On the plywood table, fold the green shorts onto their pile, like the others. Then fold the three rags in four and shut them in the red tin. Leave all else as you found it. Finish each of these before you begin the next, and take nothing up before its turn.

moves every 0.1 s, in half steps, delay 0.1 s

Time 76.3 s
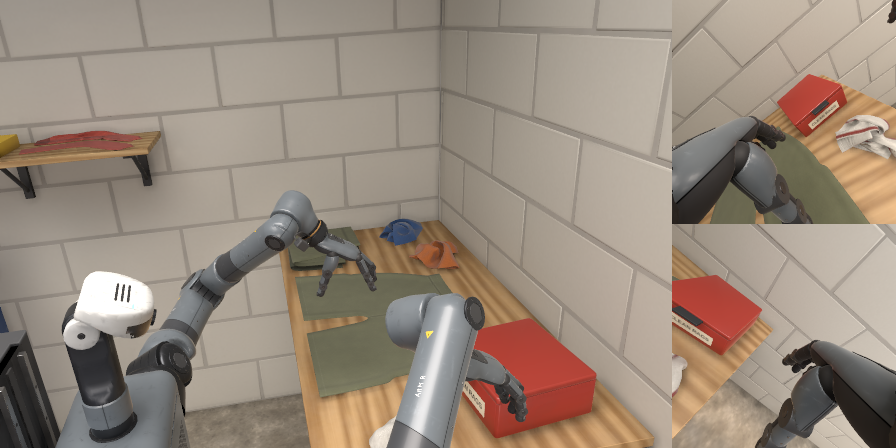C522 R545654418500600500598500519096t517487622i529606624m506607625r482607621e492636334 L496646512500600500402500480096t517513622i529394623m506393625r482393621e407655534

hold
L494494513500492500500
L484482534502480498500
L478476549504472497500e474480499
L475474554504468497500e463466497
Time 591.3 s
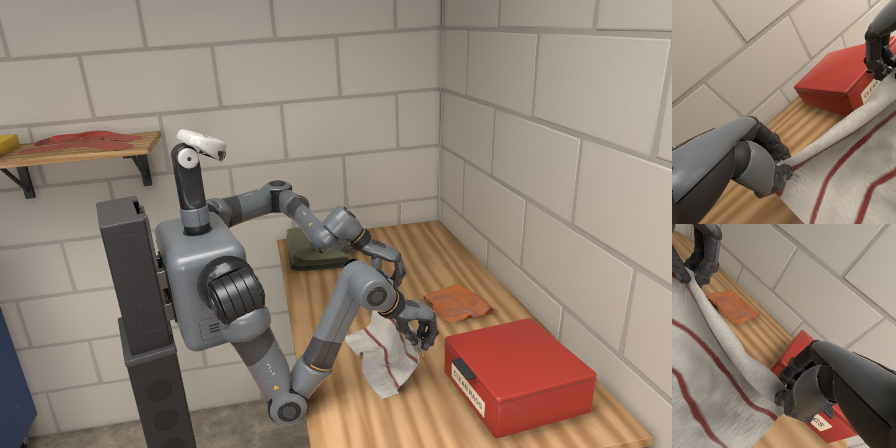C522 R534680506508599507591490539000t517542621i525559625m506559625r487553622e457706492 L526675566510599496401510501000t518455620i525441625m506442624r487447621e445633644

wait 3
Re490494501 Le500496500
R500502500e480486501 Le500492500
Re471480498 L500502500e500488500
Re467476496 Le500486500
Re465472497 Le500484500
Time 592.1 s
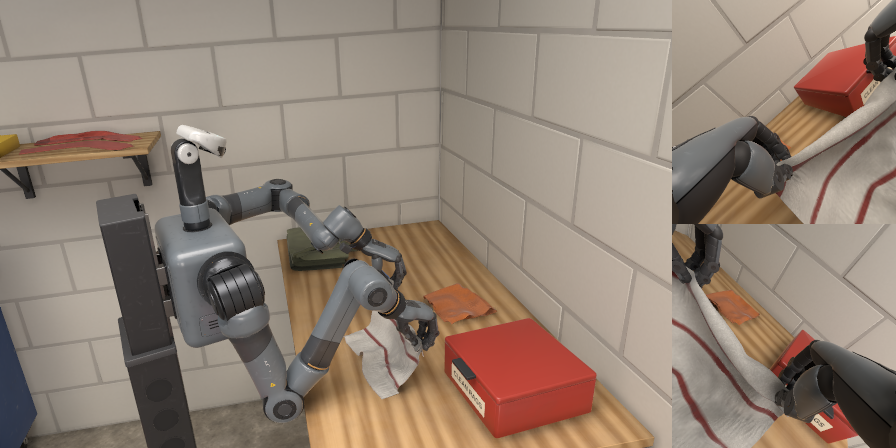C522 R534680506508599507591490539000t517542621i525559625m506559625r487553622e452702492 L526675566510599496401510502000t518455620i525441625m506442624r487447621e445631644

Re464468499 Le500482498
Re464466499 Le498482498
R500500500e466466499 L500498500e498484498
R500500500e471470498 Le500486498
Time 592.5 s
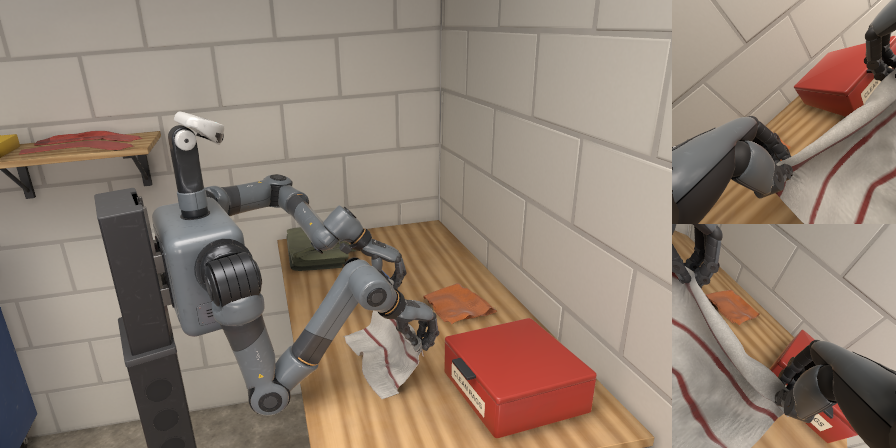C522 R534680506508599507591490539000t517542621i525559625m506559625r487553622e445695492 L526675566510599497401510501000t518455620i525441625m506442624r487447621e445627644

Re478476499 Le500488498
R500498500e486482500 Le500490498
Re492490499
hold
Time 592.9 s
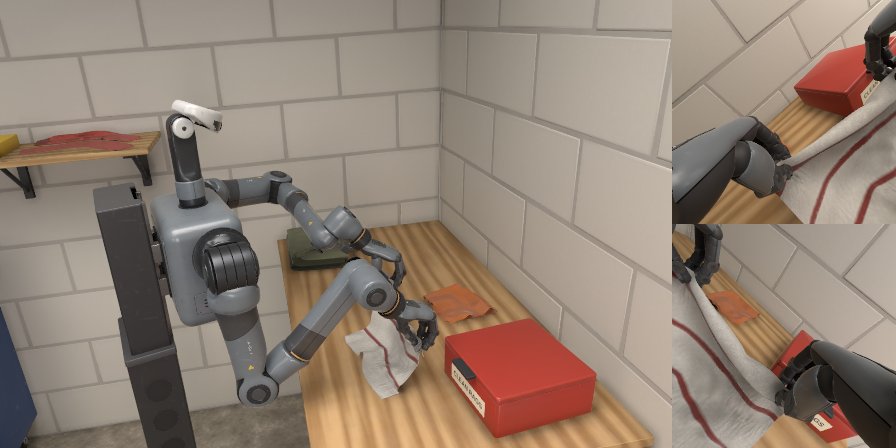C522 R534680506508599507591490539000t517542621i525559625m506559625r487553622e441690491 L526675566510599497401510502000t518455620i525441625m506442624r487447621e445625644

R500500500
hold
hold
R504482516500498500500e518500487 L502478516500500498500
R510466533502494498500e537498473 L504460532
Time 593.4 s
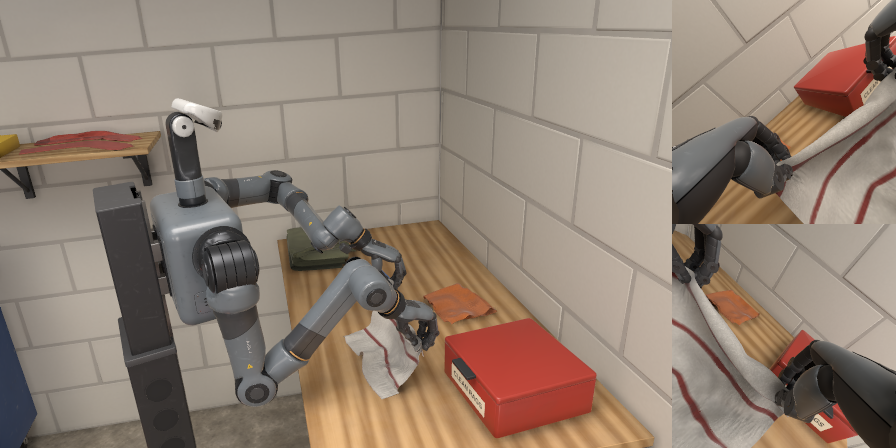C522 R534680506508599507591490539000t517542621i525559625m506559625r487553622e443690490 L526675566510599496401510502000t518455620i525441625m506442624r487447621e444624644

R512460541502492498500e544494468 L505452538498500498500
R510462541502494500500e546492470 L505452538
R511462539504494499500e549490471 L505452538500500498500
R511462539504492497500e549488473 L505454538499500496500
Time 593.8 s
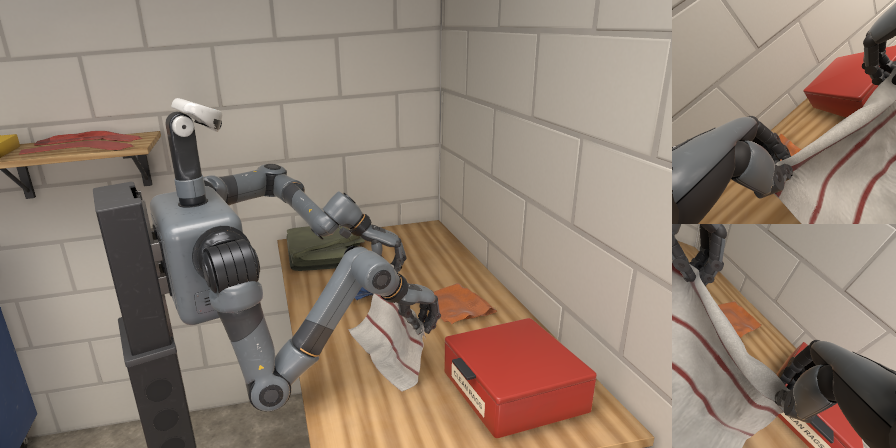C522 R537671515509599509589488543000t517542621i525559625m506559625r487553622e453689484 L527664575512599495401512501000t518455620i525441625m506442624r487447621e439618649

R511460539504492497500e551484475 L505454538
R511462539504492497500e552482479 L507454537500500498500
R519470540e548484496 L515464538499500496500
R530478540502496498500 L523476539
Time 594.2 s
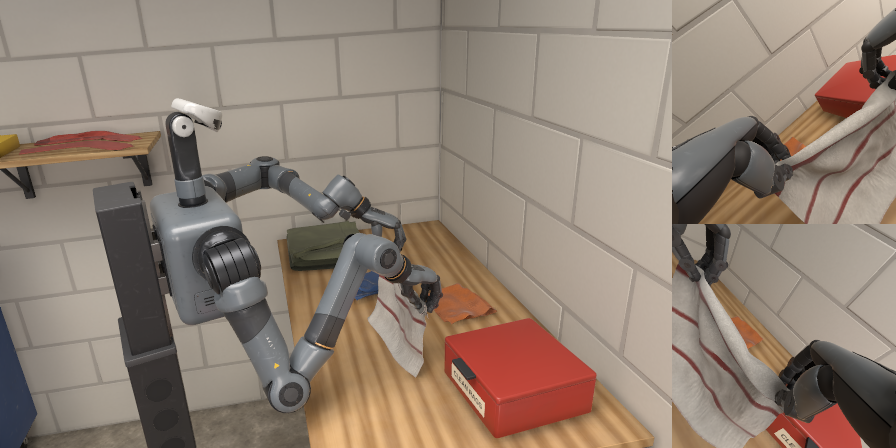C522 R540663524510599511587486548000t517542621i525559625m506559625r487553622e464685480 L529654582514599495401514501000t518455620i525441625m506442624r487447621e435613652

R534482540503496496500 L528482541499500496500
R534484542503496496500 L530480540499500496500
R532482540501496496500 L528480541499500496500
R534480540501496496500 L528480541499500496500
